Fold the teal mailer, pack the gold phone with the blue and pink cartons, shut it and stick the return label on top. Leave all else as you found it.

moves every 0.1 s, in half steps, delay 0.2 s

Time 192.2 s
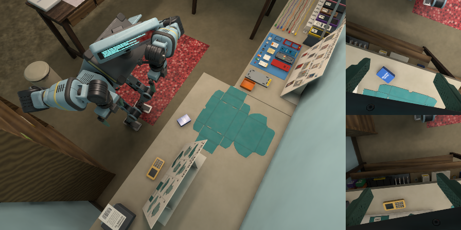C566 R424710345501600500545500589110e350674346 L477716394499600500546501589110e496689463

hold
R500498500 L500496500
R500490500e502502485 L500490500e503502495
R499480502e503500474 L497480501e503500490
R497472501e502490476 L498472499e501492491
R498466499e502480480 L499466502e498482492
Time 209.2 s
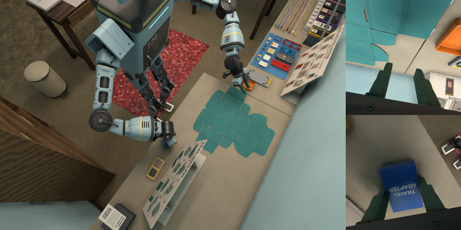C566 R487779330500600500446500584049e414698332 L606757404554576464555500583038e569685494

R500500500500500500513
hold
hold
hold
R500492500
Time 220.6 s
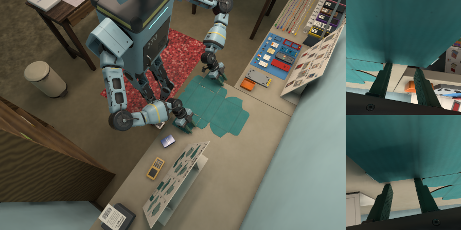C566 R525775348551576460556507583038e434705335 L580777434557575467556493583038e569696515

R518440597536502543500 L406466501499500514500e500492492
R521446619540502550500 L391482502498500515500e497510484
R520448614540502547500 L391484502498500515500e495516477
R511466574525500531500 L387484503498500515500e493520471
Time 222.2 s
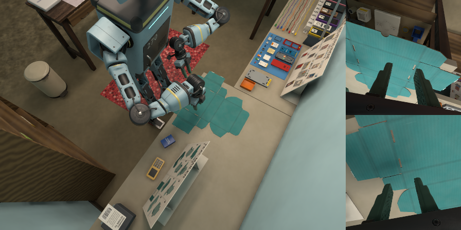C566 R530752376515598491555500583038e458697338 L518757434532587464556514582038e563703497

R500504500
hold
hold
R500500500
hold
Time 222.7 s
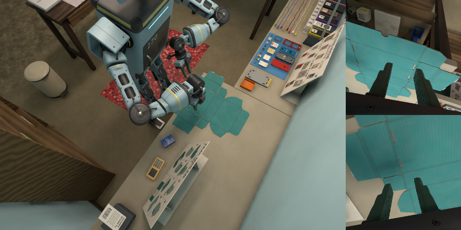C566 R530753376515598491555500583038e458697338 L518757434532587464556514582038e563703497

R504526499500500500512 L493520501500498494512
R509574498 L480554505504498483500
R513606496e506540522 L474578504507500478500e454552452
R516604494e510536523 L479582500507500478500e454546458
R512580492 L493578495504500483500e463538477
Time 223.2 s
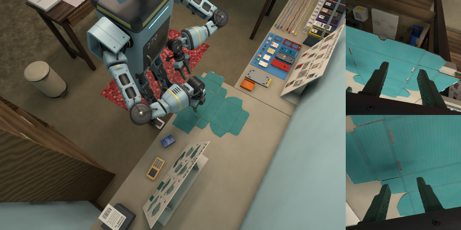C566 R532763375514599491555500583050e458703341 L515765435539585466556508583050e558710491

R504550499 L509578492e478528496
R500528500 L520558487e493512504
R501522501 L523528484e503498503
R500522500 L520500487
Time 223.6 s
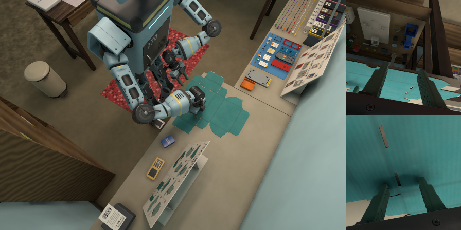C566 R534778374515598491555500583050e459707344 L515782434548582468556500583050e552716489

L512482492
L510468493
L513462491
L518460487
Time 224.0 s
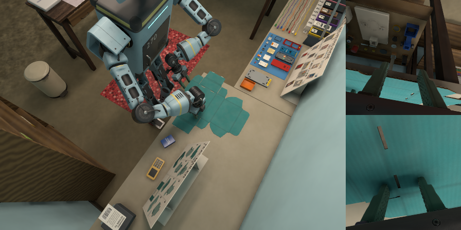C566 R534778374515598490556500583050e459707344 L518781432547582468556500583051e554714489

L524458481e515472492
L528460477e517468492
L532462473e516470497
L537468472499498499500e514474498
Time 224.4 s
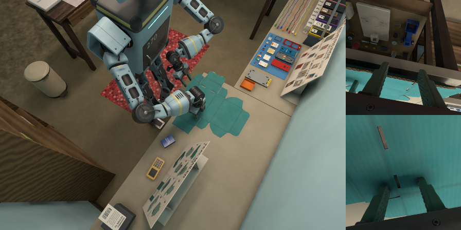C566 R534778374515598490556499583050e459707344 L521774430547582468556500583050e557709489

L540474469e514474501
L544482471e513476502
L545490470
L545502470
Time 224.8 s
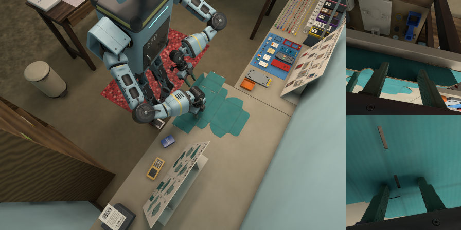C566 R534778374515598490556499583050e459707344 L528768425547582468556500583050e560704489

L544512471
L541520474
L535524479
L526524484e500502497
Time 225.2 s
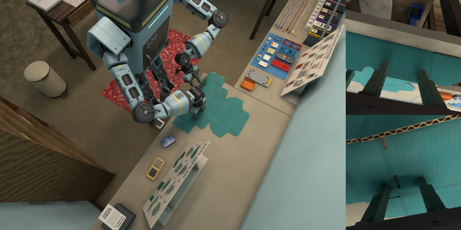C566 R534778374515598490556499583050e459707344 L536769419547582468556500583050e561703489

L519522488e499502496
L507502502503500503500e504494502
L489468521509498510500e514480509
L478456550512498519500e523474531
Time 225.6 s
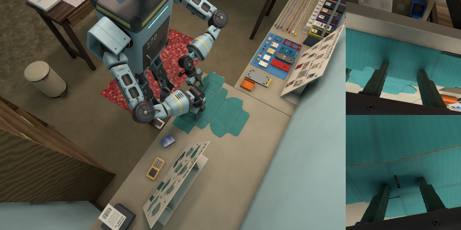C566 R534778374516598490556499583050e459707344 L539772417547582467556501583050e561702489

L474468578511500527500e530478562
L481496601513500535500e530486592
L494518606512502537500e526488614
L517534598511502539500e517484625
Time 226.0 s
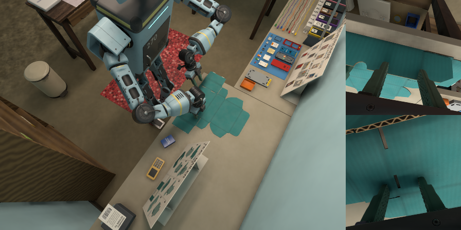C566 R534778374515598490556499583050e460707344 L534766430533591474556504583050e567698502

L544548587510502537500e508480622
L557540559506504533500e504476594
L553516520500504527500
L545494487496504525500
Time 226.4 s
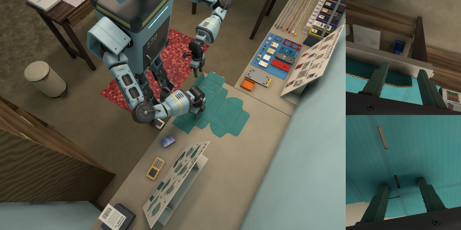C566 R534778374515598490556499583050e459707344 L539774450506598480555513582050e569694526

L538488471496504525500
L533486462494504527500
L524488452494504527500
L508490444493506525500
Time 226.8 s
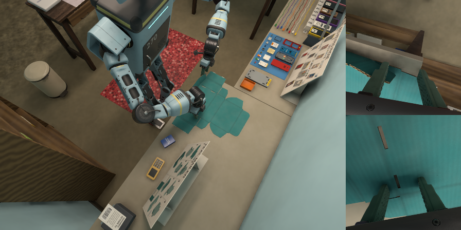C566 R534778374515598490556499583050e459707344 L548773447487597477554526580050e570691528

L492494440495506524500
L481498447498506521500e498512453
L478500458502504514500
L473504468503502506500
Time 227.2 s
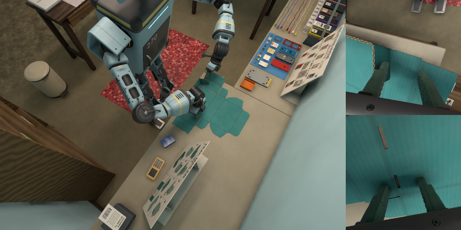C566 R534778374515598490556499583050e459707344 L548771436468591475551539576050e570693519

L467508476
L465510483
L467510490
L469510496
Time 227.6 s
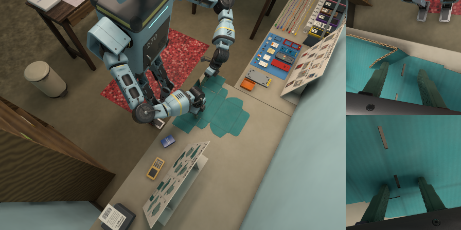C566 R534778374515598490556499583050e459707344 L542772429464590476551541576050e569695513

L475510499
L502506490500500497500
L544498471500498492500
L578488458502494482500e504474466
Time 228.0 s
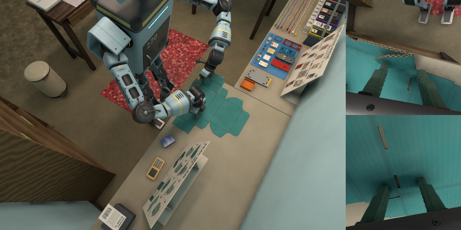C566 R534778374515598490556499583050e459707344 L536774428464590476551540576050e569697511

L595480462506492468500e508456458
L608478470512492454500
L617480472520492444500
L596484478518494454500
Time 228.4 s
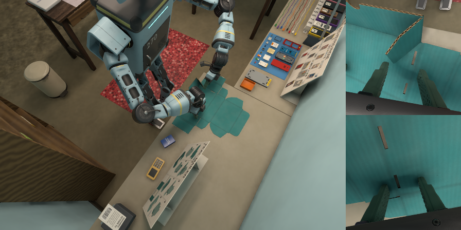C566 R534778374515598490556499583050e459707344 L553771421482596478554528579050e570689502

L549492488508496476500
hold
hold
hold
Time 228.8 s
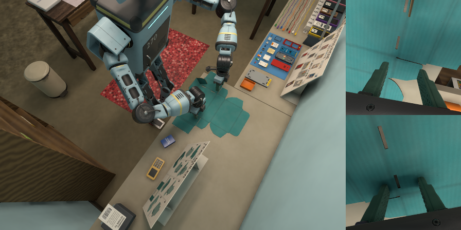C566 R534778374515598490556499583050e459707344 L569768418508599487555506583050e569685495

hold
hold
L503502497
hold
hold
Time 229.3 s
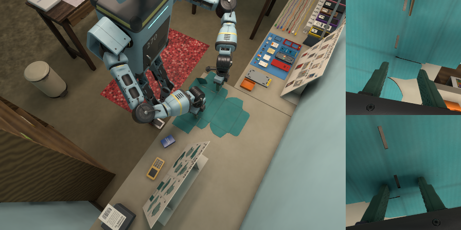C566 R534778374515598490556499583050e459707344 L569768418509599487556506583050e569685495

hold
L538526506500502500500
L569550510
L552556510501502501500
L514544498e491520487
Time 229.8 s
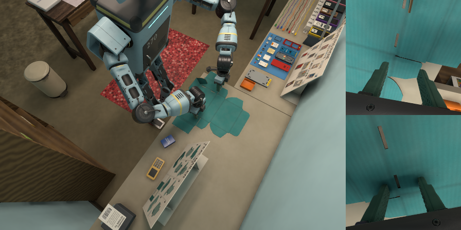C566 R534778374515598490556499583050e459707344 L574772419509599487556506583050e568688495

L498530491e492512485
L496518490e495508488
L492510485
L487508480
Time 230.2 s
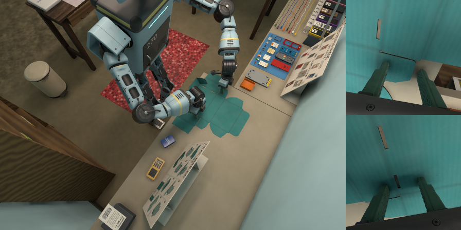C566 R534778374515598490556499583050e460707344 L577780418508599487557506582050e567691493

L487502480
L494494487
L492484488
L492472485
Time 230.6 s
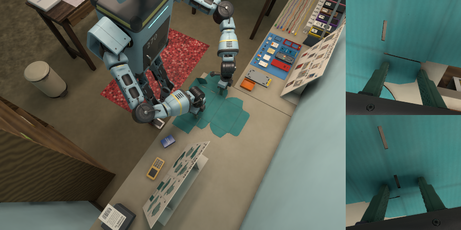C566 R534778374515598490556500583050e459707344 L576780417508599488557505582053e566692491

L488466481
L485466478
L480466472
L479470468
